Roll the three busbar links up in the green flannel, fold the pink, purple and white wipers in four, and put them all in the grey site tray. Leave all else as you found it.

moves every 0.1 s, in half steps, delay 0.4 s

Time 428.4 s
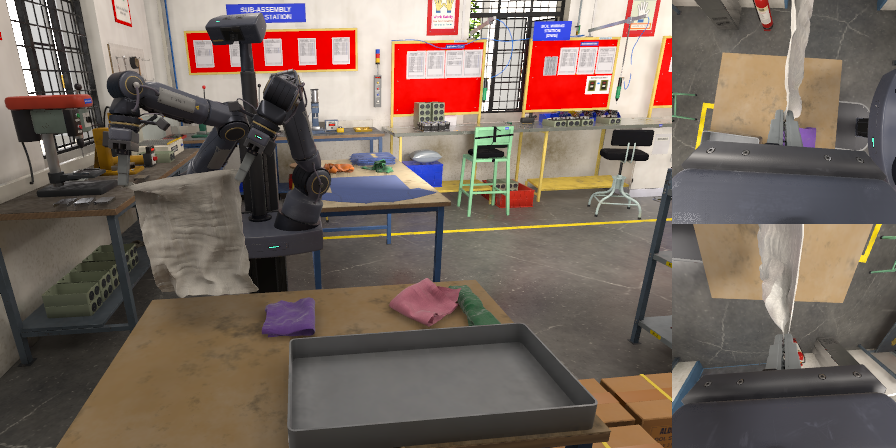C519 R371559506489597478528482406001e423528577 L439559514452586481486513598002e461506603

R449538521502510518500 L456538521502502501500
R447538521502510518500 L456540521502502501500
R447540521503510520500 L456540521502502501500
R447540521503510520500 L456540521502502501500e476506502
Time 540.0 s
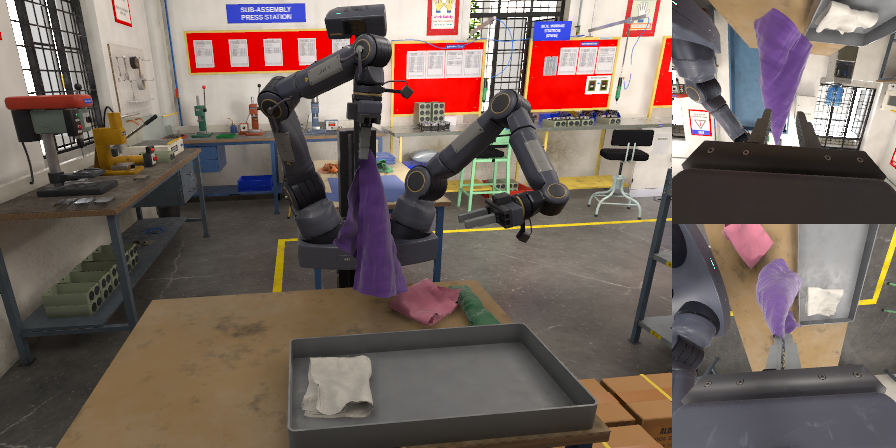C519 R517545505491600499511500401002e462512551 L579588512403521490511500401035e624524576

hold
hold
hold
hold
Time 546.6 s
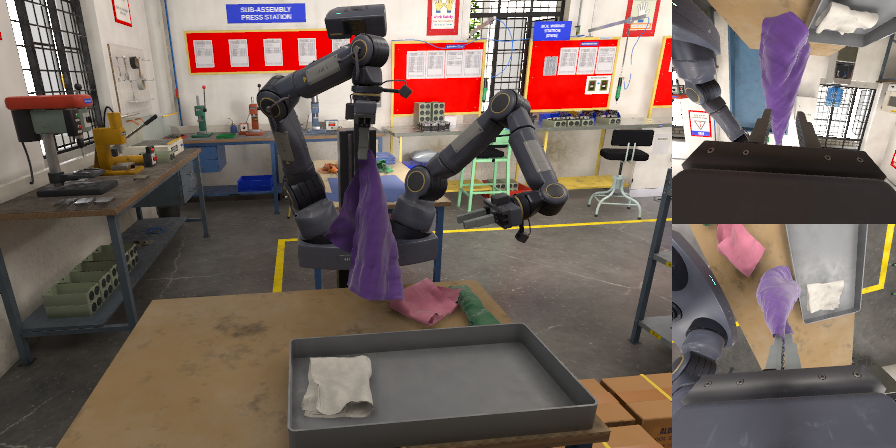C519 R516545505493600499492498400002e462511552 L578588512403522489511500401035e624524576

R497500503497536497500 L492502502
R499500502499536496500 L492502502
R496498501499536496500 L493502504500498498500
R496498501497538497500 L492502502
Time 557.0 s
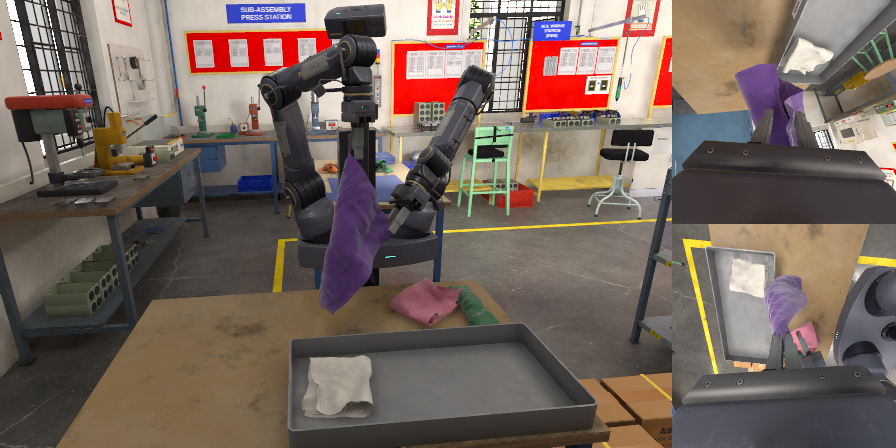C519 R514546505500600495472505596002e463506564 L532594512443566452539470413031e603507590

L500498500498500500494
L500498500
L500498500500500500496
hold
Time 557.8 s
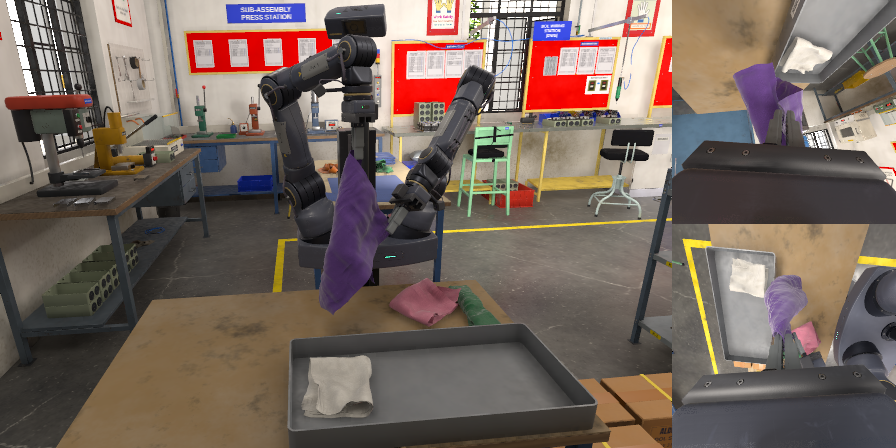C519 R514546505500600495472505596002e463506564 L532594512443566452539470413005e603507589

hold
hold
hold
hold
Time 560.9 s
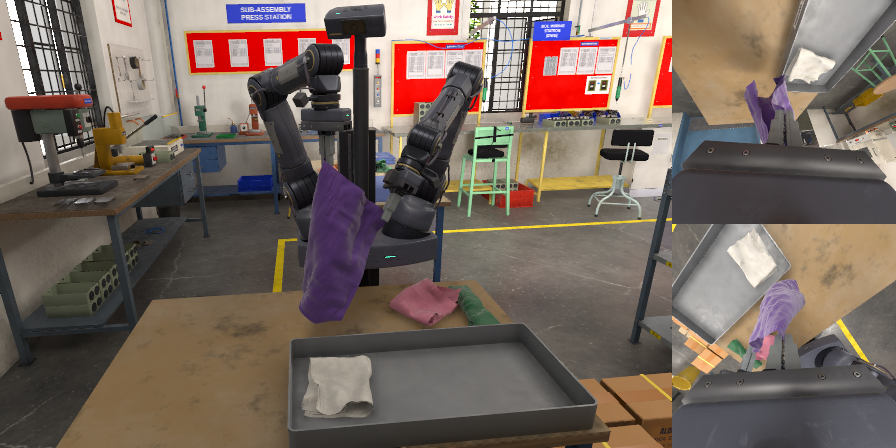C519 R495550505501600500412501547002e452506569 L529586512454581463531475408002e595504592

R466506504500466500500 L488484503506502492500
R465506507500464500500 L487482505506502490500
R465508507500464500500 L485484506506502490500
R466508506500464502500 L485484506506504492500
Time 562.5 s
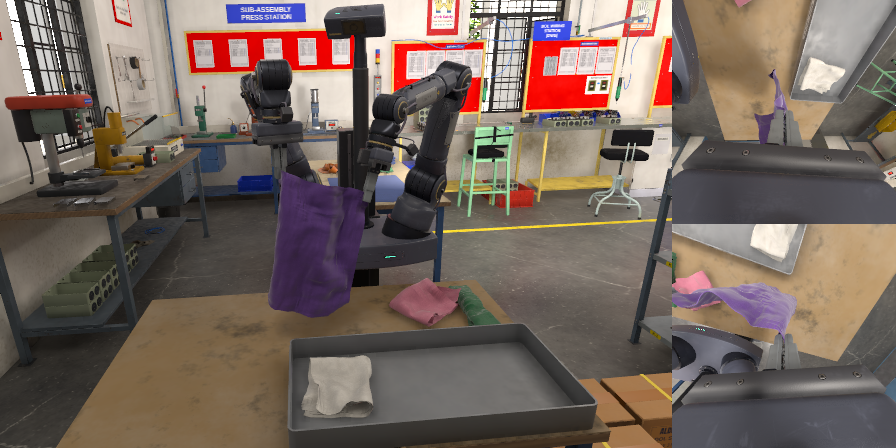C519 R466557507500600500414500449002e444505582 L518574514474594480520485403002e584503584

R471504507498468500500 L481488507506504492500
R468504506498466500500 L481488507506504492500
R468504506500466500500 L481488507506502492500
R467504508500466500500 L479488507506502492500
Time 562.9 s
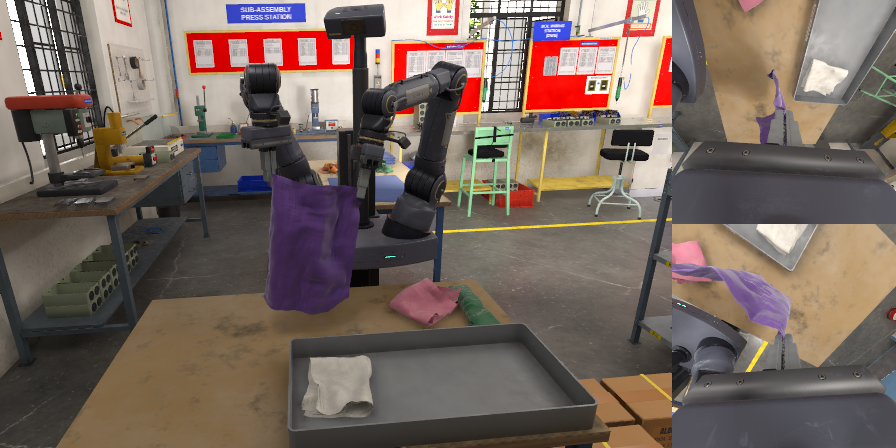C519 R460558508500600500426500433002e444505584 L515572514478596483518487403002e580504581

R469504508500466500500 L479488505504502493500
R469504508500466500500 L479488507504502493500
R470504505500468500500 L479488507506502492500
R470504505500468500500 L481490507506502492500
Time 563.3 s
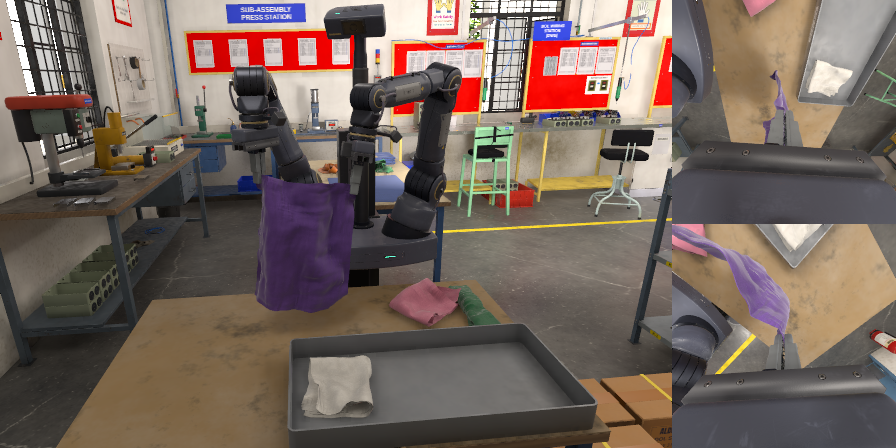C519 R454559508500600500443500418002e443505586 L511569515483598488516490402002e575504577

R470504505500468502500 L481490505504502493500
R471502507500470502500 L481490507504502493500
R475502506498472500500 L481490507504502493500
R477502506498474500500 L483490506505502495500
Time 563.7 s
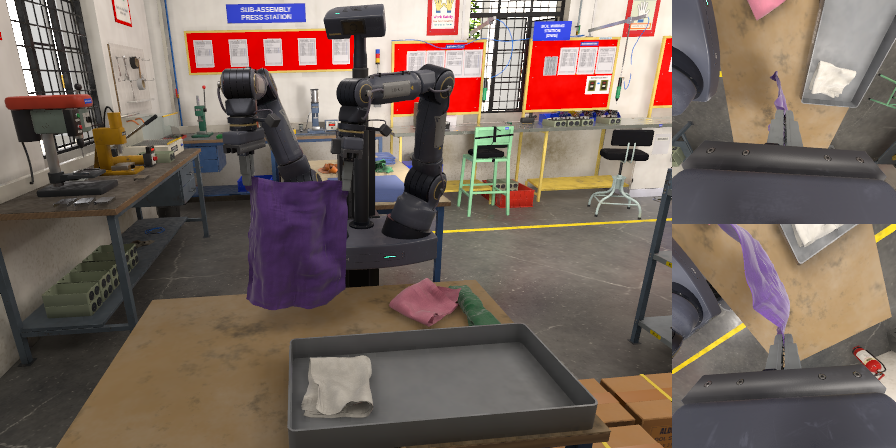C519 R446561510500600500467500406002e443505588 L505567516489599492514494401002e569506574

R479504505500476500500 L485490506505502495500
R481502507500478500500 L487492505505502495500
R483502506500480500500 L487494505503502495500
R487500505500484500500 L491496504
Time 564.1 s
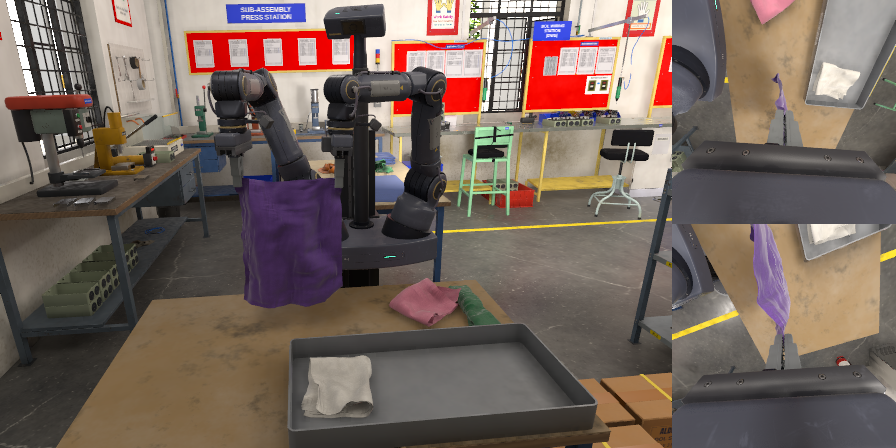C519 R440562510500600500488500401002e443505589 L501565517495600496512497401002e563507571

R490500502500488500500 L493494506501500498500
R495498503500490500500 L497496503
R497498503 L497498503
L500498502502502500500
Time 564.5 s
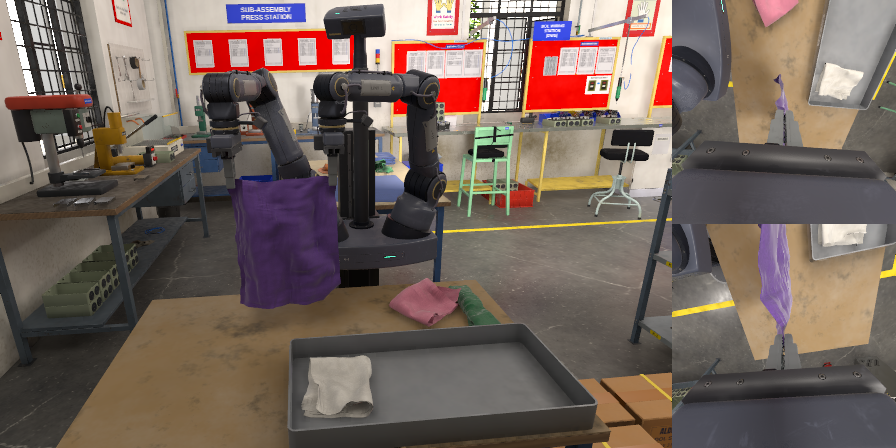C519 R435563511500600500504500400002e443505589 L498564517499600499511499401002e558509569

hold
hold
hold
hold
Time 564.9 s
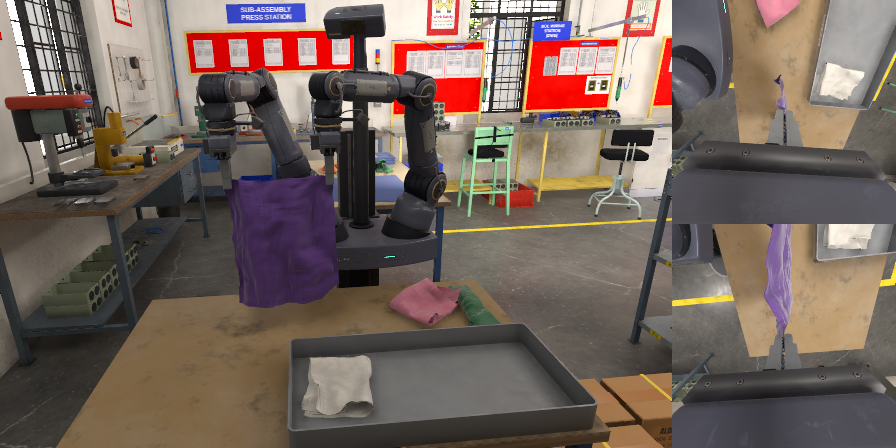C519 R433563511500600500510500401002e443505589 L496563518500600500511500401002e556510568

hold
R503498503500498500500 L503498503
R507498502 L505498503
hold
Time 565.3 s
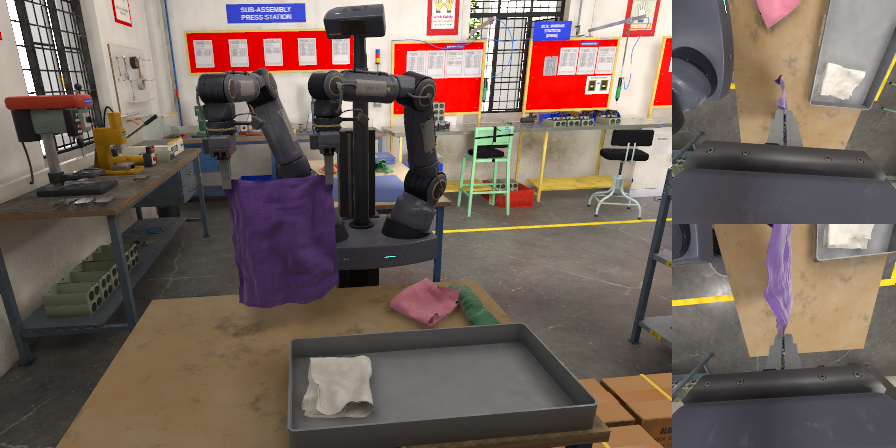C519 R433563511500600500510500401002e443505589 L496563518500600500510500401002e556510568

hold
hold
hold
hold
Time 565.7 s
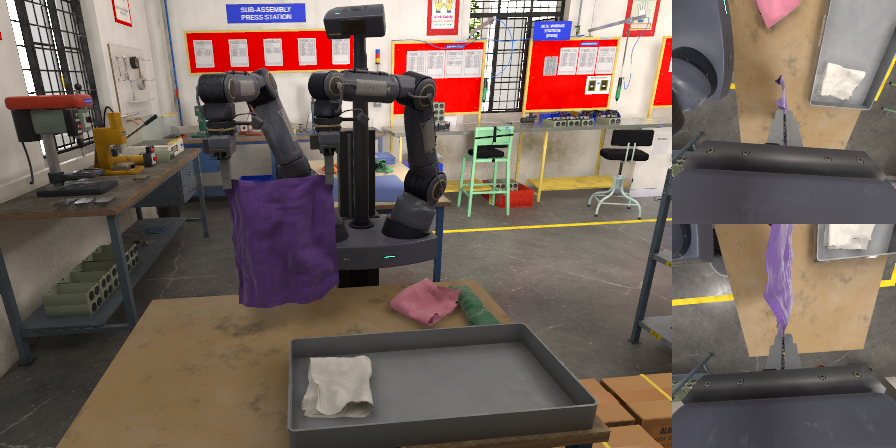C519 R434563511500600500511500401002e443505589 L496563518500600500510500401002e556510568

B499497500
B496490500
B492480500
B488469500
B485460500
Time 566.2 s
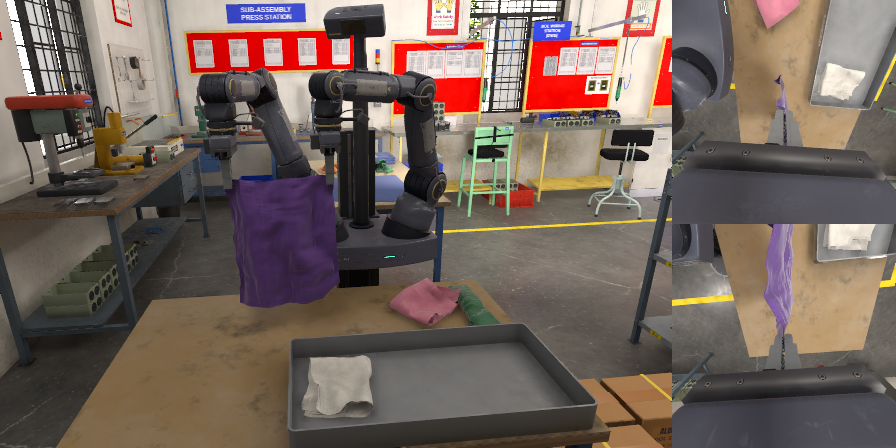C519 R434563511500600500511500401002e443505589 L496563518500600500510500401002e556510568

B482452500
L499500502 B479446501
B477441501
B475436500
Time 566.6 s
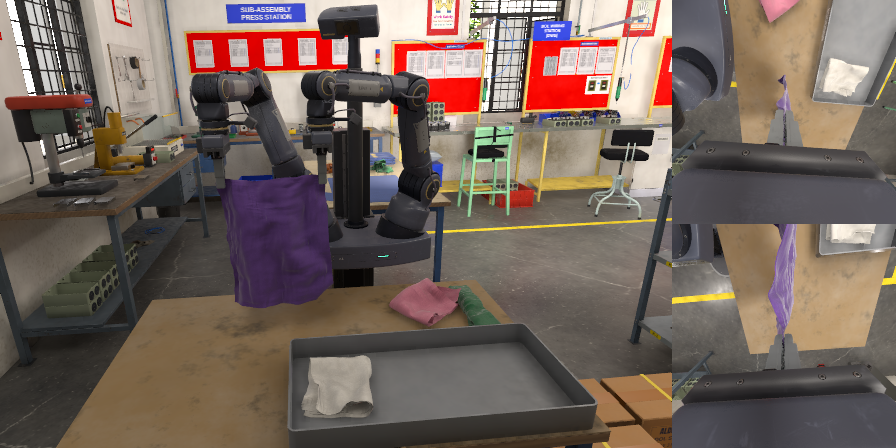C519 R429563512500600500511500401002e436505591 L492563519500600500510500401002e549510570

B474433500
B474431500
B475434500
B476436500
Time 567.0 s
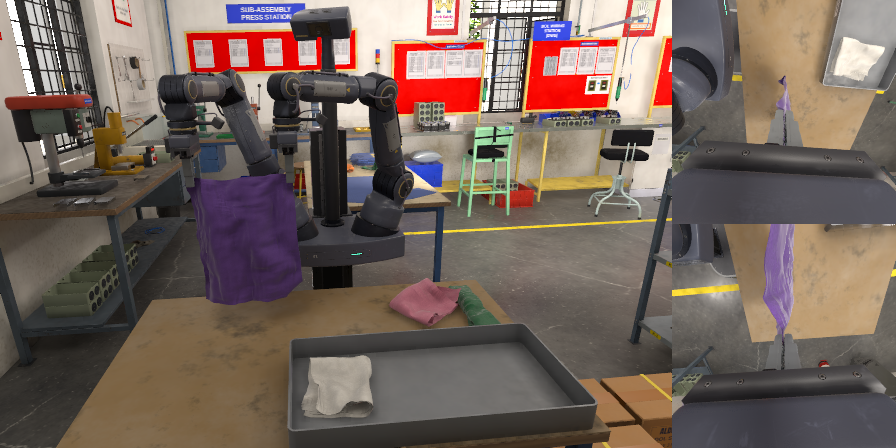C519 R405563518500600500511500401002e414505597 L467563525500600500511500401002e527510576

B476438501
B478444501
B480450500
B484458500
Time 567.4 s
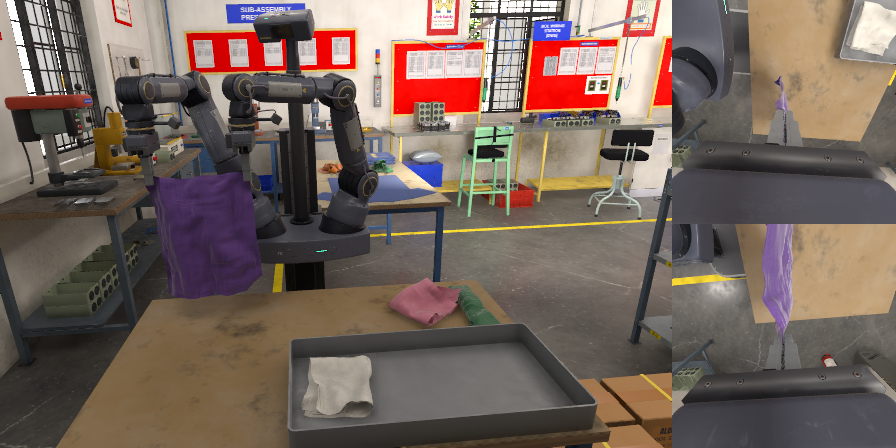C519 R375563526501600500511500401002e385505604 L438563533500600500510500401002e498510583

B488467500
B491476500
B494486500
hold
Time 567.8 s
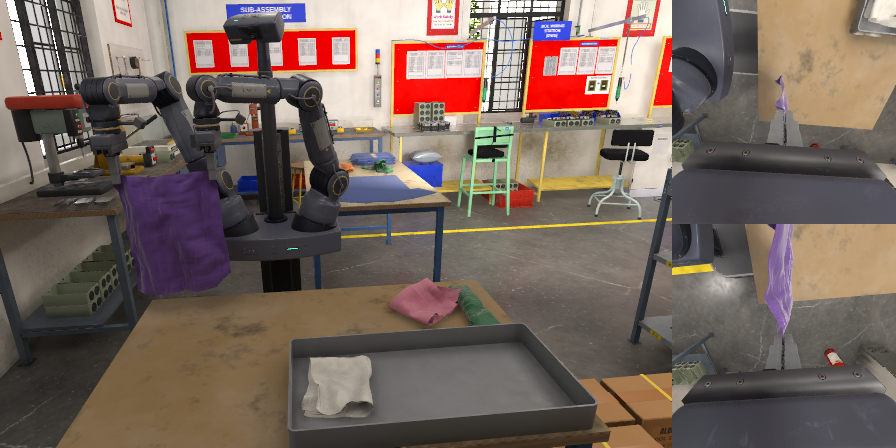C519 R354563531500600500511500401002e361505610 L417563538500600500511500401002e474510590

hold
hold
hold
hold
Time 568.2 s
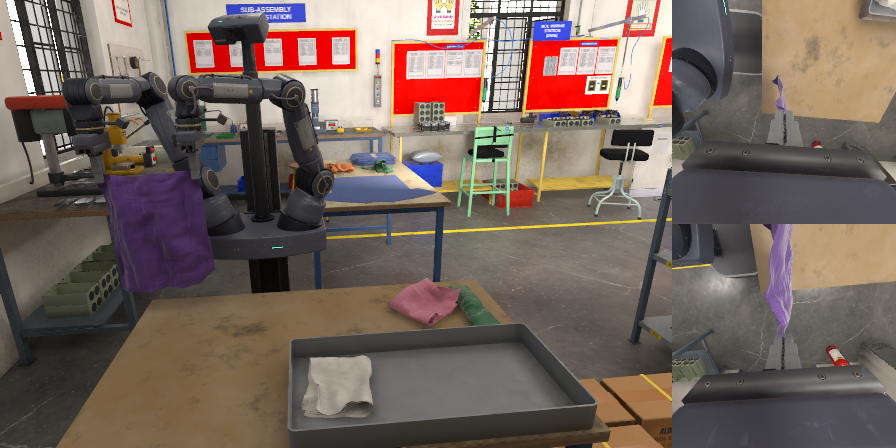C519 R341563535500600500511500401002e350505613 L403563542500600500511500401002e463510593

hold
hold
hold
hold
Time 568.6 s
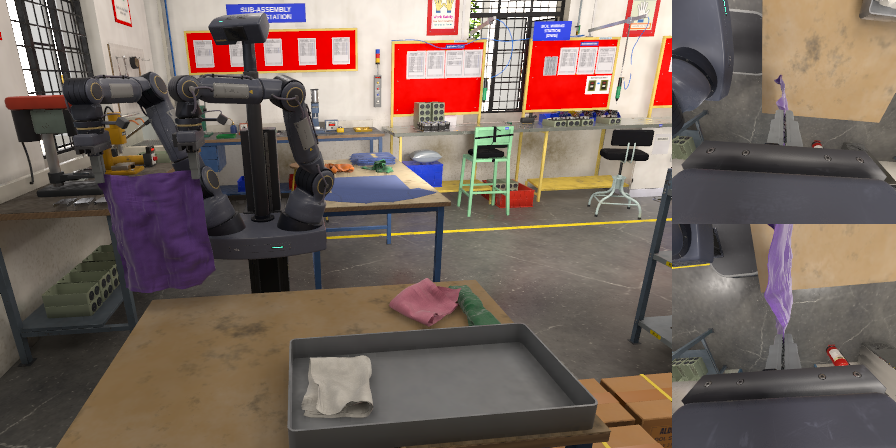C519 R341563535500600500511500401002e350505613 L403563542500600500511500401002e463510593

hold
hold
hold
hold
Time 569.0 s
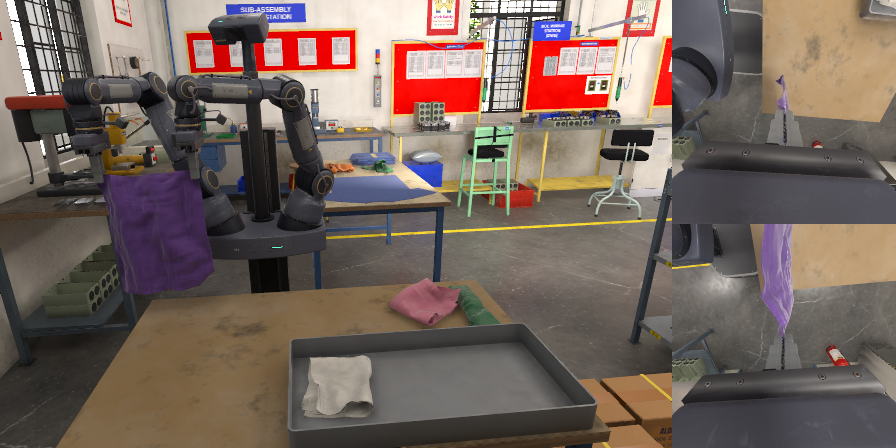C519 R340563535500600500511500401002e350505613 L403563542500600500511500401002e463510593

hold
hold
hold
hold
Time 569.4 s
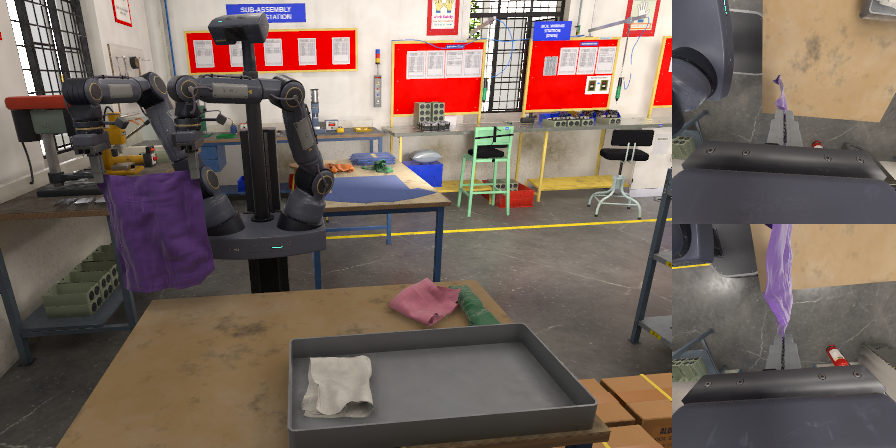C519 R340563535500600500511500401002e350505613 L403563542500600500511500401002e463510593

hold
hold
hold
hold
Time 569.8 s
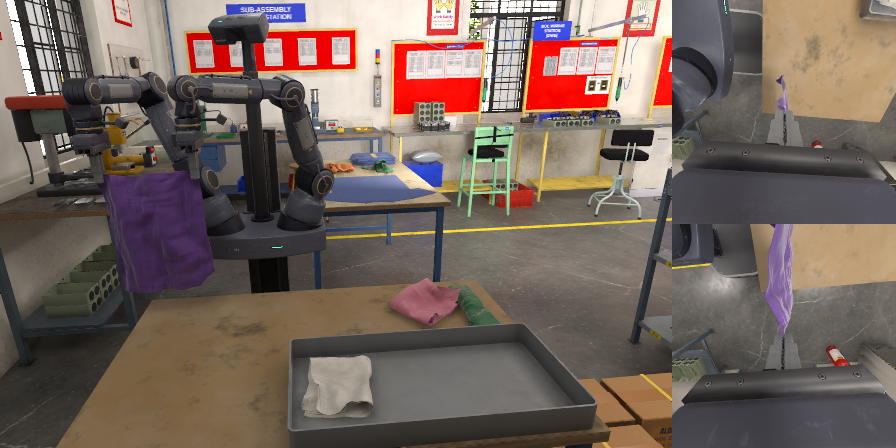C519 R340563535500600500511500401002e350505613 L403563542500600500511500401002e463510593

hold
hold
hold
hold
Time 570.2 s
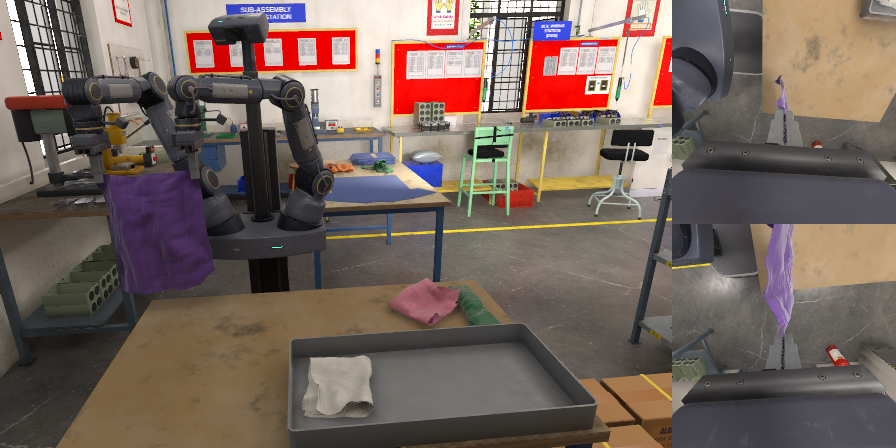C519 R340563535500600500511500401002e350505613 L403563542500600500511500401002e463510593

hold
R502502500 L502504500
R503508495 L503508495
R505518486 L507516486
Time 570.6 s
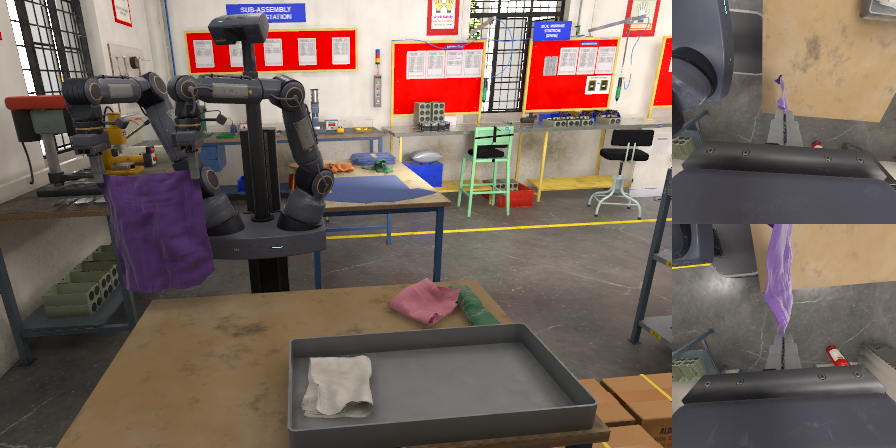C519 R340563535500600500511500401002e350505613 L403563542500600500511500401002e463510593

R506524482 L508524482
R507528478 L509530477
R507532478 L509534477
R507534478 L509536477
R507534480 L507534480
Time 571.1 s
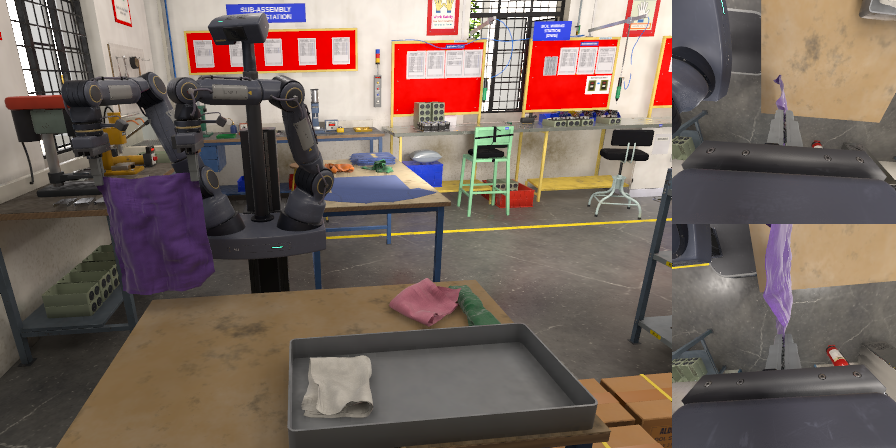C519 R341565533500600500511500401002e349505611 L403565540500600500511500401002e462510592

R506532482 L506532484
R505530488 L505530488
R503522495498502500500 L505524495
R502518501 L502518501498500500500
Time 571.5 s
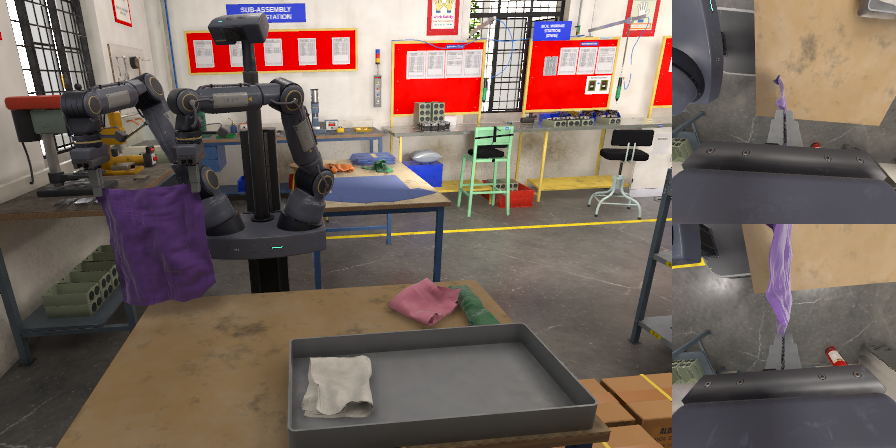C519 R342572528500600500511500401002e349506606 L405572535500600500511500401002e462512589

R501516504 L503514503
R500516502 L502514501
R501516498 L503518495
R504520491 L502520491
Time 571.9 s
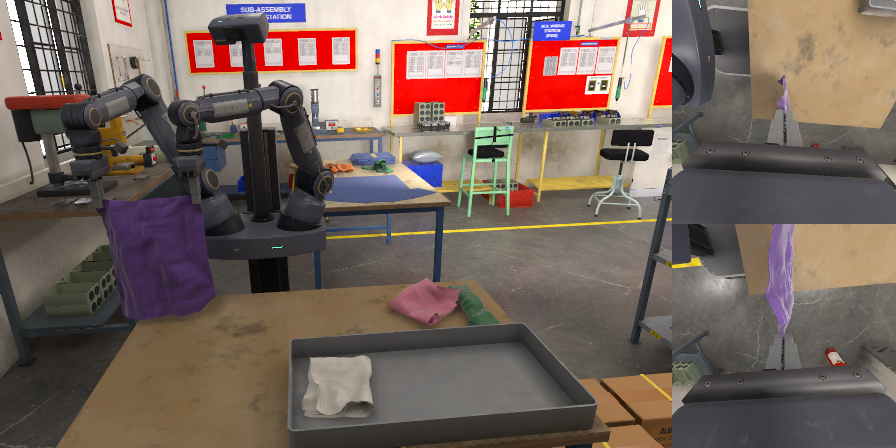C519 R342578525500600500511500401002e348507603 L405578532500600500511500401002e462513586

R505522480 L504522481
R505522470 L506524472
R506524464 L508526463
R507528459 L507530459
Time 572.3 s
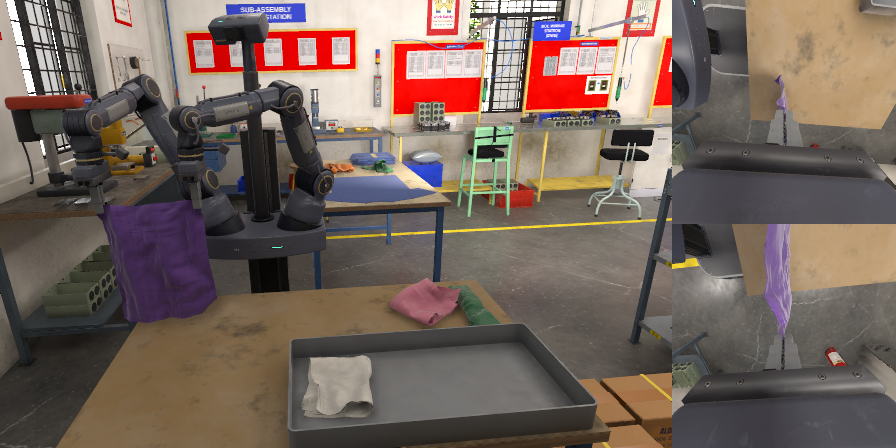C519 R342581525500600500510500401002e348507602 L405581532500600500511500401002e462514586

R508534457498498500500 L508534455498500500500
R507536453496498501500 L507538453496500501500
R508542447494500499500 L508540447494500499500
R509542442492500500500 L509544444492500500500
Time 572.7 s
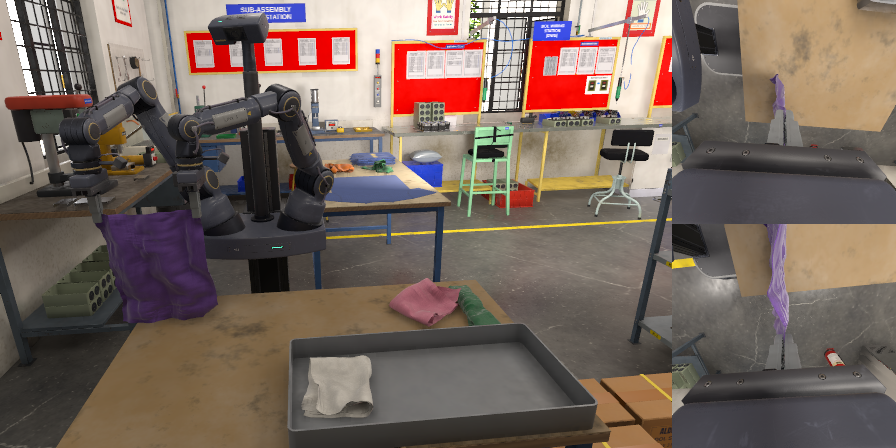C519 R343587519500600500510500401002e348509595 L406587526500600500511500401002e460517582

R509544442490500500500 L509546444492500500500
R509544444489500498500 L509544444492500500500
R507542445489500498500 L509542444489502498500
R507542445487500499500 L507542445487502499500
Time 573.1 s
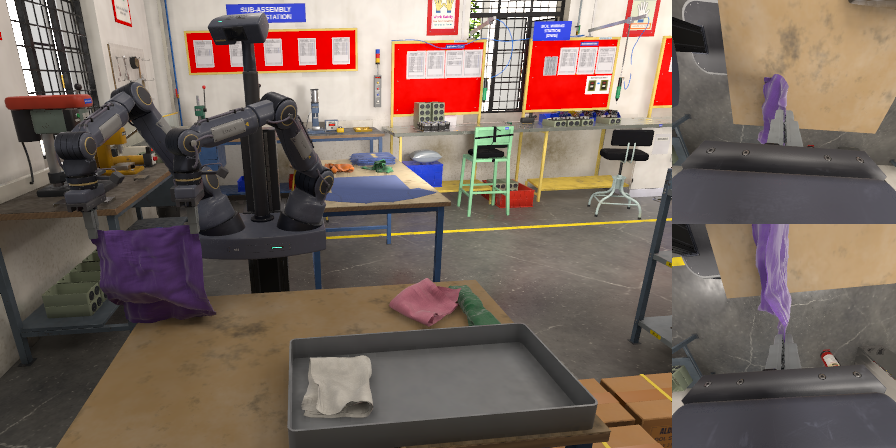C519 R344595509500600498511498401002e347513585 L407595515500600498511498401002e457522576

R509542442485500499500 L507544443485500499500
R509544444484500500500 L509544444485500499500
R509542444483498498500 L509544444483500498500
R508544447483498498500 L507544445483500498500
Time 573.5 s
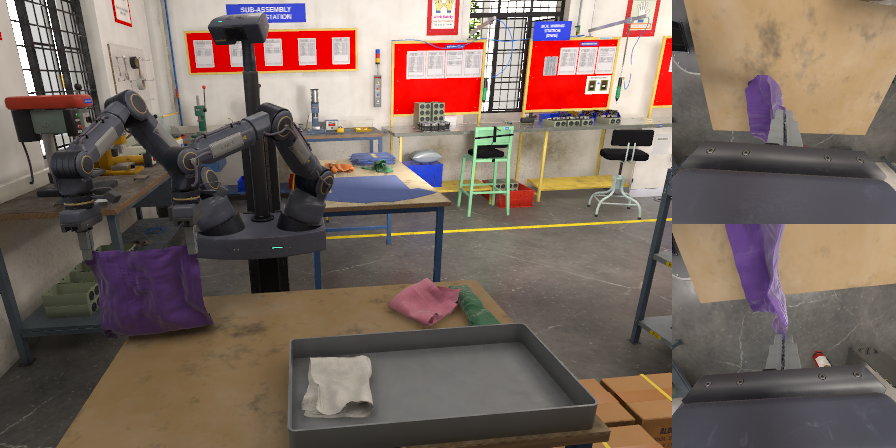C519 R345603498501600493510493401002e347518575 L408603505501600493511493401002e455529570

R508542447485500499500 L508544449485500499500e492542475
R508546447485500499500 L508546449485500499500e493546473
R509546444485500499500 L510548446485500499500e491550473
R508548447485500497500 L508548447485500497500e486552475
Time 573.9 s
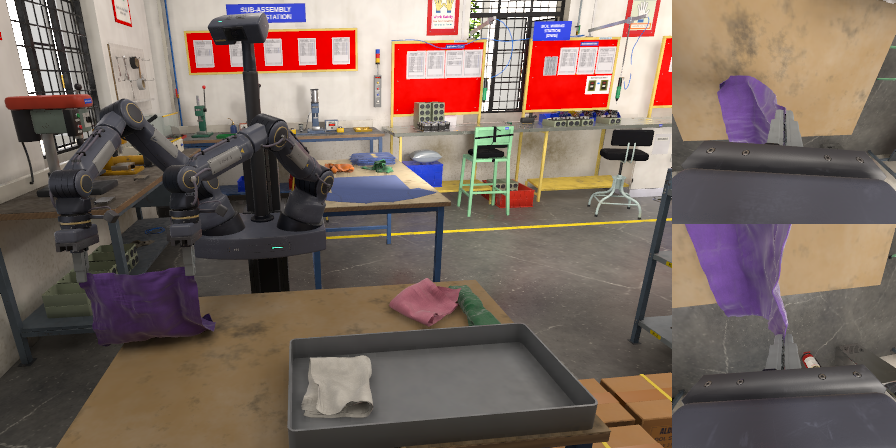C519 R347614484502598482511482402002e347524567 L410614491502598482510482402002e452536565

R508548449485500497500 L508548449485500497500
R507544453485500499500 L505544452485500499500
R507538459487500499500 L506540457487500499500
R506532464487500499500 L508534463487500499500
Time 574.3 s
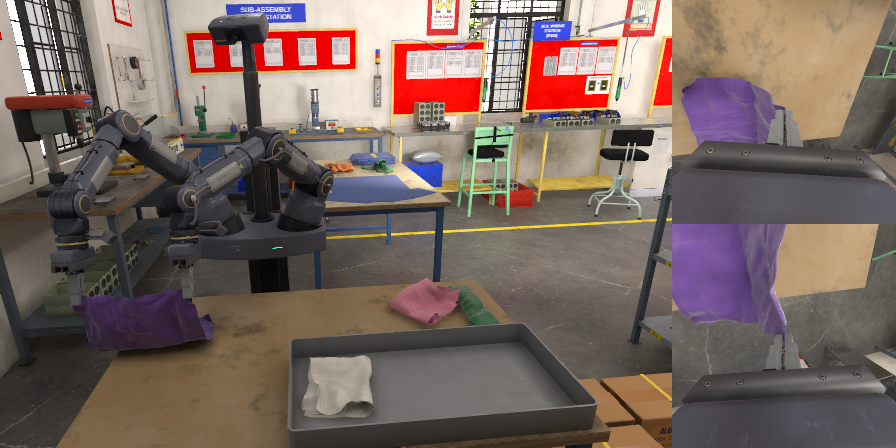C519 R348624473503596473511472404002e347532560 L411624480503596473510472404002e450545560

R505528468487500499500 L507530469487500499500
R506526472490500500500 L506526472490500500500
R505522478492500500500 L505520478492500500500
R504514485494500499500 L503514485
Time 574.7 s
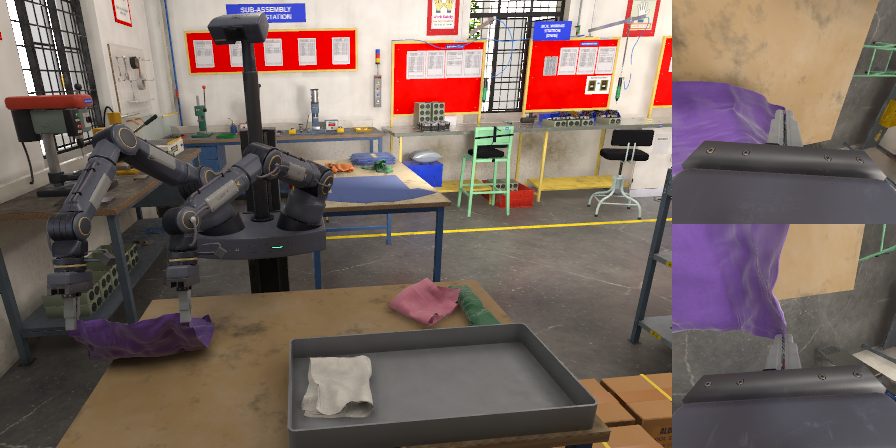C519 R349633463504593464510464407002e347540553 L412634469504593464510464407002e447556556

R502504493 L503506495496500499500
hold
hold
hold
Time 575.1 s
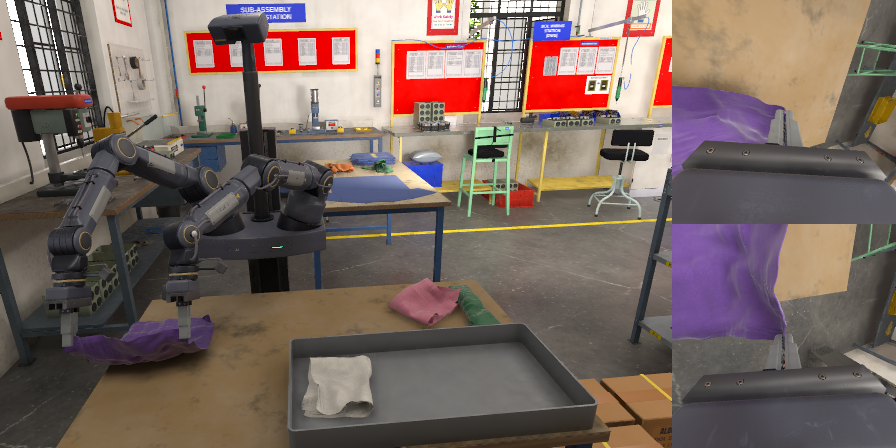C519 R350639457504591458510458410002e347546549 L413639463504591458510458410002e446563554

hold
hold
L500498502
hold
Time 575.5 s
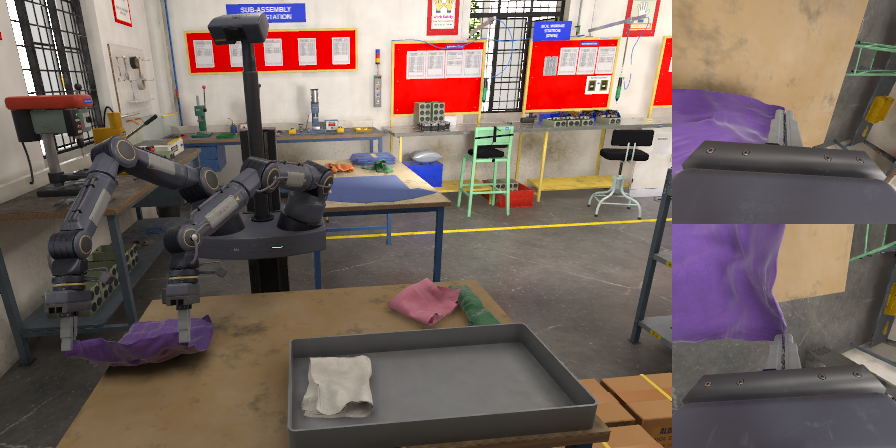C519 R350640455505590456510456411002e347547549 L413641462505590456510456411002e446564554

hold
L503498503
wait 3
R499494513 L501494512
R498490527 L499490521
R496484544501500498500 L498484535
R495482557 L497482548
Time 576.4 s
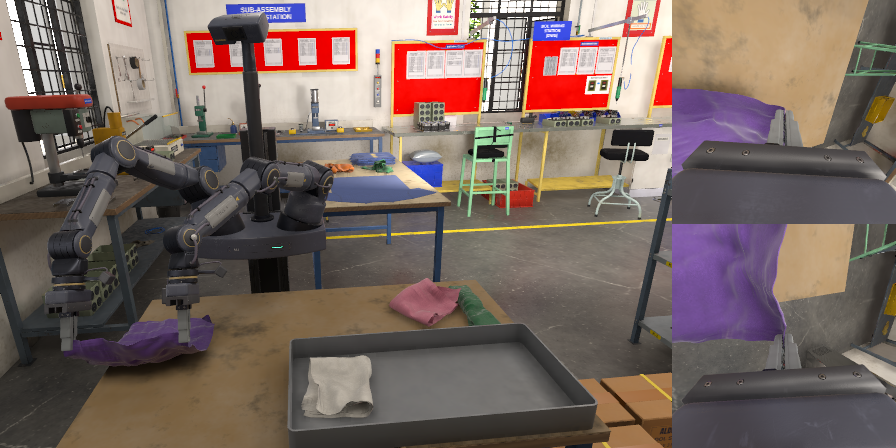C519 R350640455505590456510456411002e347547549 L413641462505590456510456411002e446564554

R495482563501498496500 L497482554
R496486567501498496500 L495488557
R495492563503498495500 L497494554
R496500559503498497500 L497500554
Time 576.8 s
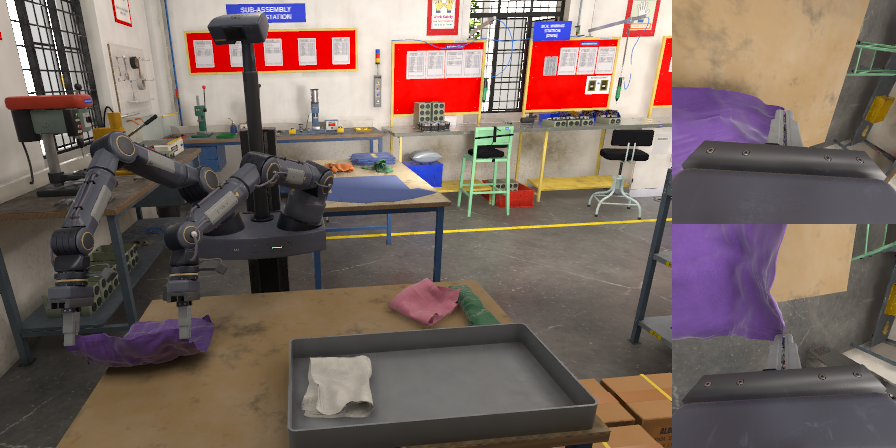C519 R349639460505590457510456410002e345543551 L413639465505590456510456411002e446558556

R495506557503498497500 L497506556
R498508558503496497500 L496510559
R495510557501498496500 L496510559
R495514557501498496500 L496514559e489480521
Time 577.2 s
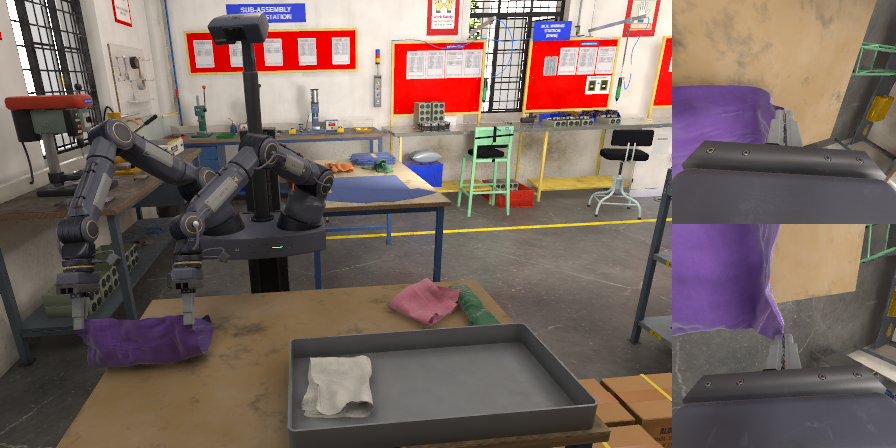C519 R348637472508590458509457410002e341535560 L411637476505590456510456411002e445547561

R495520555501498494500 L497520556e488484519
R496526552501496494500 L497526554e480492521
R498534550501498494500 L498532550e467498525
R497540548501498494500 L497542548498500500500e452508530
